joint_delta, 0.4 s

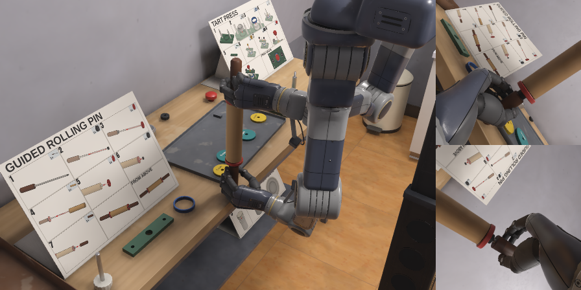R joints -39 15 -47 95 -77 -81 -15, 384 100 342, 87 -50 2, 50 87 1, 26, tips 15 25 124, 24 66 125, 6 67 125, -10 43 56, -22 42 51. L joints -59 -4 1 38 66 86 59, 387 99 65, 88 -45 13, -44 -89 -11, 20, tips 16 -28 125, 23 -64 126, 5 -62 125, -12 -61 121, -28 -59 109. Torso joints 748. Base. Camera -273 969 904, 52 -64 -57, -77 -64 0

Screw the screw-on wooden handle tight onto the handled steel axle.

R500501500500501500500513t501493500i500508500m500507500r500497504l500499502 L500500501496500499500485t497469488i497518494m499506498r500503499l500502500 B500500500
